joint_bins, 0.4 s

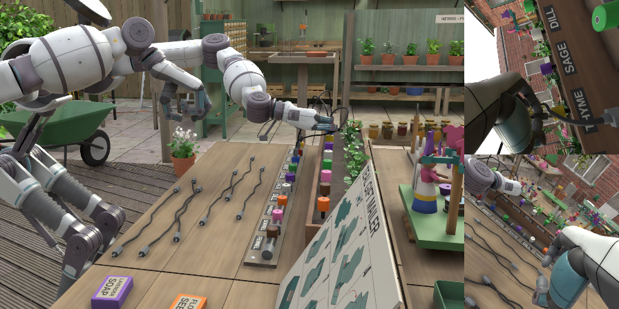R joints 117 80 -64 123 78 -75 34, 651 -369 238, 0 -1 -100, 99 16 0, 9, tips 24 37 133, 26 80 135, 8 54 93. L joints 133 17 -115 82 5 -59 38, 1030 -3 156, 80 54 -27, -59 79 -15, 0, tips 20 -46 131, 27 -72 136, 9 -56 78. Torso joints 290. Base. Camera 1034 -1515 499, -21 94 -28, 98 22 -1

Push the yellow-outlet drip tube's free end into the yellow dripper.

128 128 128 128 128 128 128 19 128 128 128 128 128 128 128 128 128 130 128 127 129 129 127 128 0 128 128 128 128 128 128 128 128 128 128 128 128 128
